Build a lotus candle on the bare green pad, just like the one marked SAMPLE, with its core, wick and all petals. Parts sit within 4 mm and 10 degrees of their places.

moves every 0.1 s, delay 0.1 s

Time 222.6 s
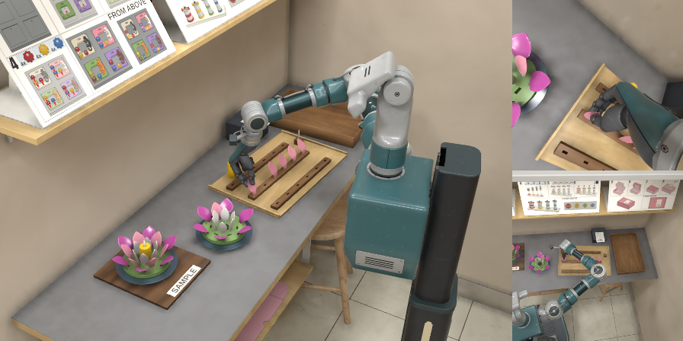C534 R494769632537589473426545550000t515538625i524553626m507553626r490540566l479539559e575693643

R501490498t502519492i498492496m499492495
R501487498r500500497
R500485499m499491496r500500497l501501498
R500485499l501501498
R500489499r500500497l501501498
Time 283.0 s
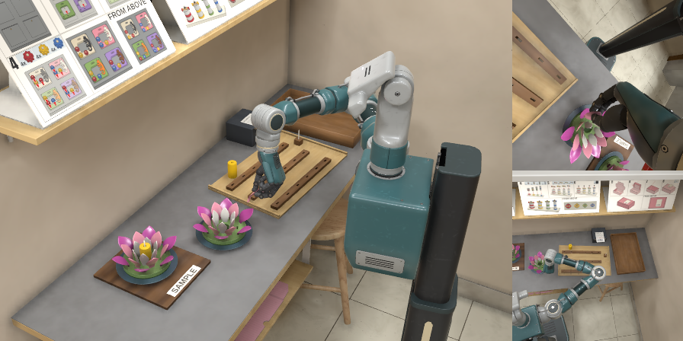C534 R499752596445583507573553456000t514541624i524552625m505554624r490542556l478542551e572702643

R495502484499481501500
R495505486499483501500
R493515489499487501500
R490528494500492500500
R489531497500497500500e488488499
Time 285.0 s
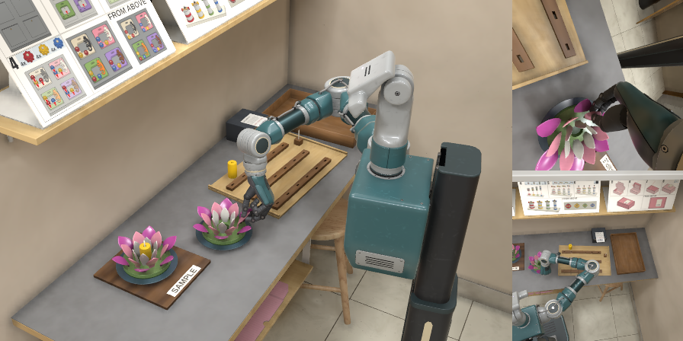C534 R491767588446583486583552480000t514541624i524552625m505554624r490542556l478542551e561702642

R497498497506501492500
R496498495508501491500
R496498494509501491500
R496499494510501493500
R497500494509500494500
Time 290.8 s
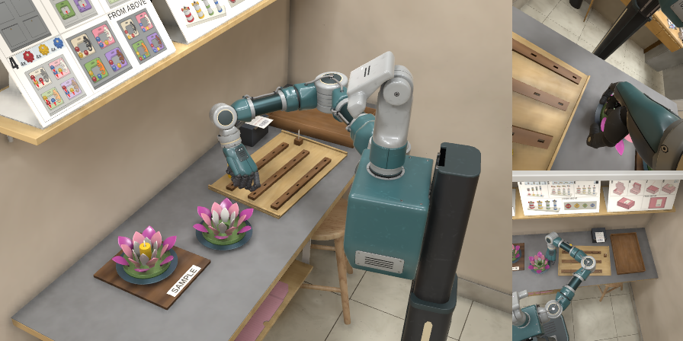C534 R487760616484598515567522429026t516518607i516574607m506544574r490540565l479539559e553698640

R494499529497518497500m500500501r500500501l500500501
R494499528496518497500
R494499529496518498500i500501500
R494499529497519498500
R494500529496519498500
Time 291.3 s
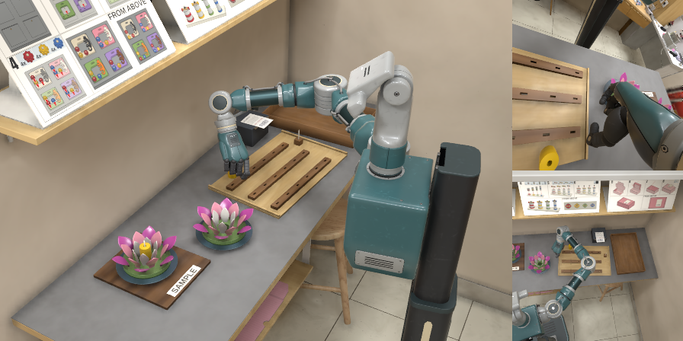C534 R484760632494599511541513410025t516518607i516574608m506543574r490540566l479539560e553700640

R494500529496519498500
R494499529496518499500e490501497
R495499529496518499500
R495499528496518500500
R495500525497516500500
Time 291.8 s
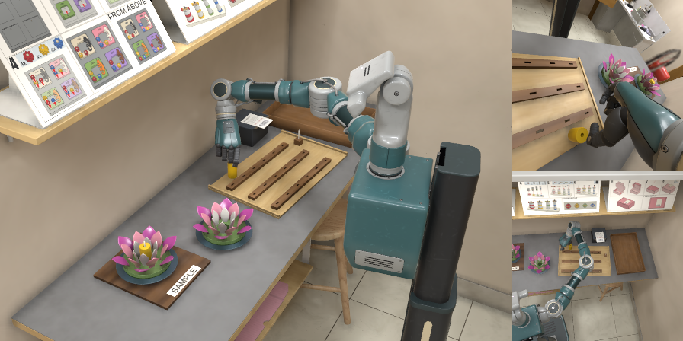C534 R481760648500600504509504401026t516518607i516575608m506543574r490540566l479539560e549701638

R497499519498512500500
R498500511499508500500
R500506504499504500500
R501512500
R501510499
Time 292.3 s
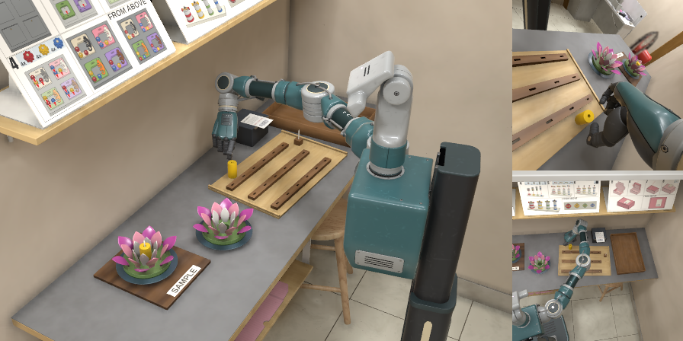C534 R479761657501600499490500401026t516518607i516575608m506543574r490540566l479539560e544703636

hold
hold
hold
hold
R501502498
R501505498
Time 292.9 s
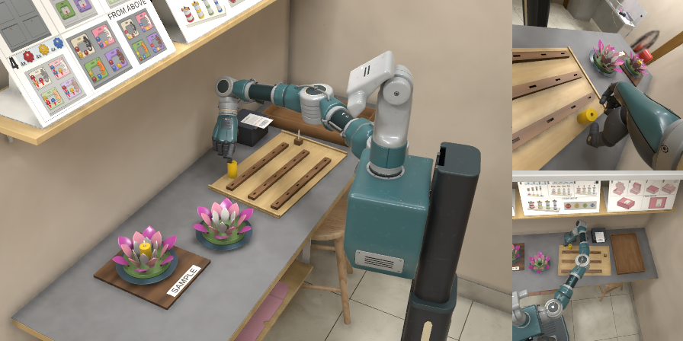C534 R479764657501600499490500401026t516518607i516575608m506543574r490540566l479539560e543705636

R501509497
R501511497
R502511497
R502510498
R501507498
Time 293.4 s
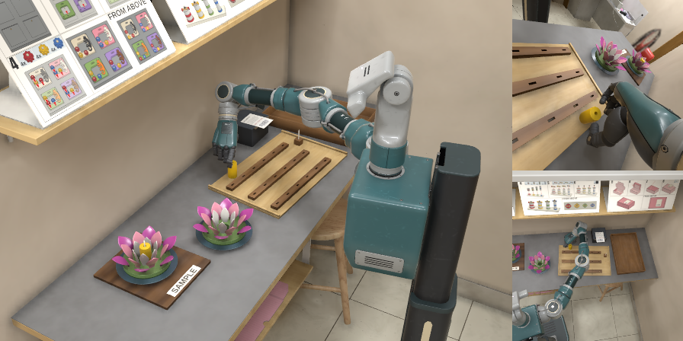C534 R479769657501600499490500401026t516518607i516575608m506543574r490540566l479539560e543707636

R501505498
R501503498
hold
R501499498
Rt500503500i500497500
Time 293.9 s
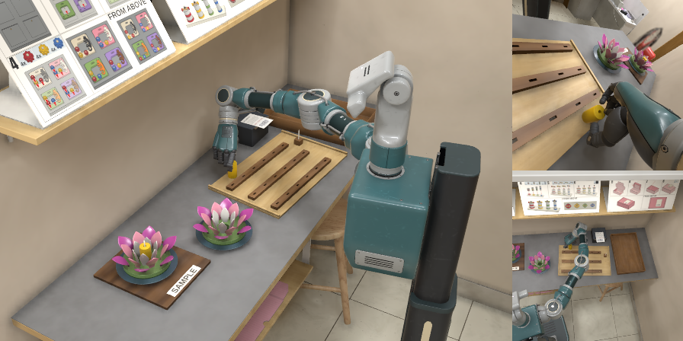C534 R479772657501600499490500401026t516518607i516575608m506543574r490540566l479539560e542709635

Rt501505500i501495500
hold
Ri501495500
Ri500495500
Ri500495500
Rt500503499i500495500
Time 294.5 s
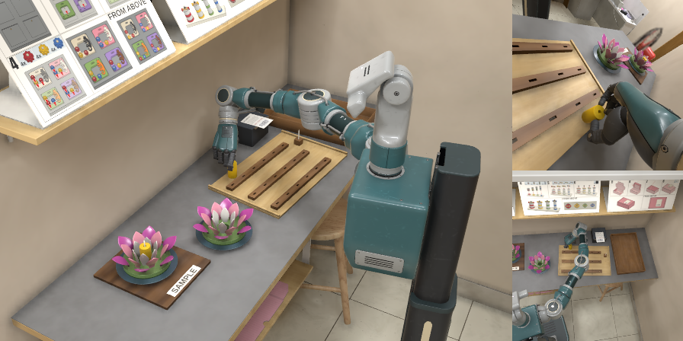C534 R479771657501600499490500401017t517523607i517568608m506543574r490540566l479539560e542709635

Rt500504499i500498500
Rt500501499
Rt500502499i500497498m500500499r500500499l500500499
Rt500504499i501494497m500500497r500500497l501500497
Rt500505499i501493497
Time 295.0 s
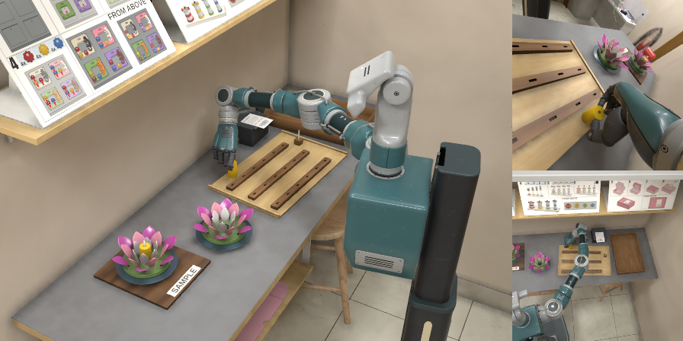C534 R479771657501600499490500401015t517525606i517566608m506543574r490540566l479539560e542709635

Rt500506498i501492497m500500497r500500497
R501496498m500500497r500500497l501500497
R501492498m500500497
R501488498m500500497r500500497
R502486498m500500497r500500497l500500498
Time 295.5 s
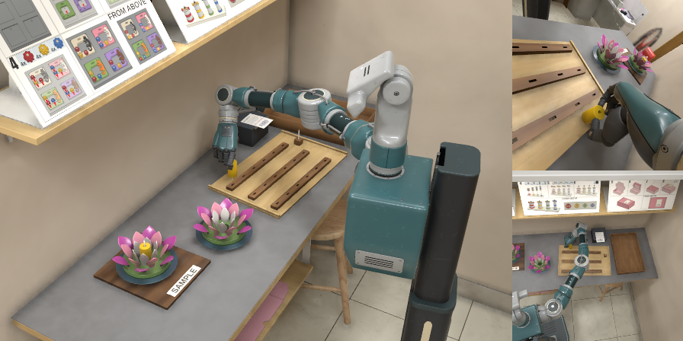C534 R479770657501600500490500401013t517526607i517566608m506544569r490540561l480539555e542708635

R502485498e500492500
R501485498m500500497r500501497l500501498
R501490498
hold
Rm500501498r499501499l500501499
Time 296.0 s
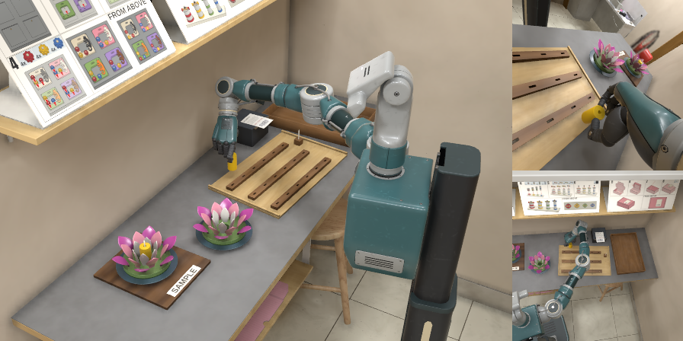C534 R479764657501600500490500401013t517526607i517566608m506544565r491540558l479540552e543704636

hold
hold
Rr500501499l500501499
hold
R502499497
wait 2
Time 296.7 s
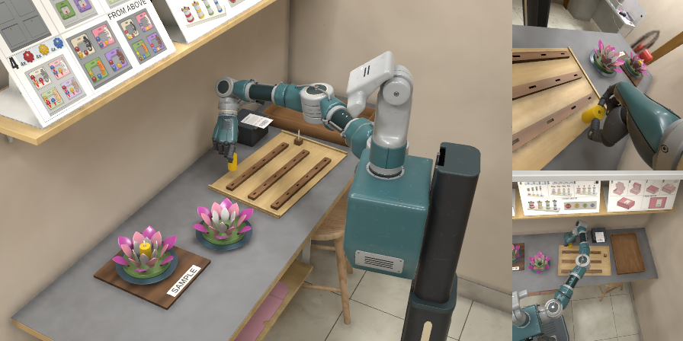C534 R479764656501600499490500401014t517526607i517566608m506545563r490542556l478542551e544704636

hold
R500487491501502500500
R499475482501503500500
R499466470502506500500
R499468459503508500500
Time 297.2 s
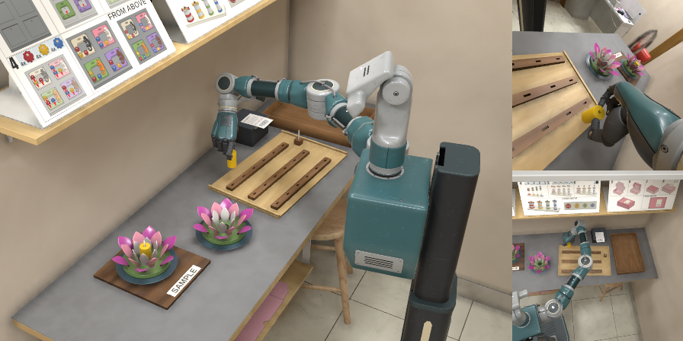C534 R479758652501600501487501401014t517526607i517566608m506545563r490542556l478542551e548702638

R498477451503510500500e525489508
R497487446502510500500e519491505
R496495444502511500500e515493503
R497499443503511499500
R497498444503511499500
